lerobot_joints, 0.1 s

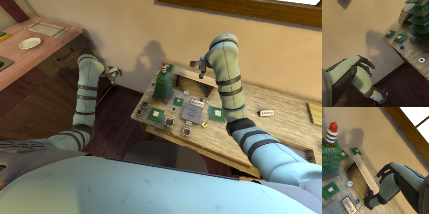R joints 43 13 -16 109 62 -138 83, 512 -118 280, 0 0 -100, 100 0 0, 28, tips 13 12 91, 13 67 91, 5 37 62. L joints 21 24 9 106 60 -107 32, 498 330 182, 0 0 -100, -99 11 0, 43, tips 13 -1 100, 13 -77 101, 5 -37 62. Torso joints 312. Base. Head 8 58. Camera 90 11 663, 47 7 -88, 14 -99 -1
{"right_j1.pos": 43.3, "right_j2.pos": 13.2, "right_j3.pos": -16.1, "right_j4.pos": 109.1, "right_j5.pos": 62.0, "right_j6.pos": -138.2, "right_j7.pos": 83.3, "right_grip.pos": 34, "right_thumb_x.pos": 13.2, "right_thumb_y.pos": 11.6, "right_thumb_z.pos": 90.8, "right_index_x.pos": 13.0, "right_index_y.pos": 67.1, "right_index_z.pos": 91.2, "right_middle_x.pos": 5.3, "right_middle_y.pos": 36.7, "right_middle_z.pos": 62.1, "left_j1.pos": 20.7, "left_j2.pos": 24.0, "left_j3.pos": 9.3, "left_j4.pos": 106.1, "left_j5.pos": 60.0, "left_j6.pos": -106.5, "left_j7.pos": 32.3, "left_grip.pos": 54, "left_thumb_x.pos": 12.9, "left_thumb_y.pos": -1.2, "left_thumb_z.pos": 100.1, "left_index_x.pos": 12.8, "left_index_y.pos": -77.2, "left_index_z.pos": 100.7, "left_middle_x.pos": 5.3, "left_middle_y.pos": -36.7, "left_middle_z.pos": 62.5, "t1.pos": 311.8, "forward.pos": 0.0, "left.pos": 0.0, "turn_left.pos": 0.0, "pan.pos": 8.1, "tilt.pos": 57.9}

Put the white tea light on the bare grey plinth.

{"right_j1.pos": 43.9, "right_j2.pos": 13.1, "right_j3.pos": -15.7, "right_j4.pos": 110.7, "right_j5.pos": 63.7, "right_j6.pos": -140.8, "right_j7.pos": 85.1, "right_grip.pos": 35, "right_thumb_x.pos": 13.1, "right_thumb_y.pos": 11.3, "right_thumb_z.pos": 91.0, "right_index_x.pos": 13.4, "right_index_y.pos": 67.5, "right_index_z.pos": 91.8, "right_middle_x.pos": 5.3, "right_middle_y.pos": 36.8, "right_middle_z.pos": 62.1, "left_j1.pos": 20.2, "left_j2.pos": 28.6, "left_j3.pos": 6.6, "left_j4.pos": 107.6, "left_j5.pos": 62.2, "left_j6.pos": -104.2, "left_j7.pos": 35.5, "left_grip.pos": 54, "left_thumb_x.pos": 13.0, "left_thumb_y.pos": -1.1, "left_thumb_z.pos": 100.0, "left_index_x.pos": 12.7, "left_index_y.pos": -77.4, "left_index_z.pos": 100.6, "left_middle_x.pos": 5.3, "left_middle_y.pos": -36.7, "left_middle_z.pos": 62.5, "t1.pos": 286.3, "forward.pos": 0.0, "left.pos": 0.2, "turn_left.pos": 0.0, "pan.pos": 8.1, "tilt.pos": 57.9}
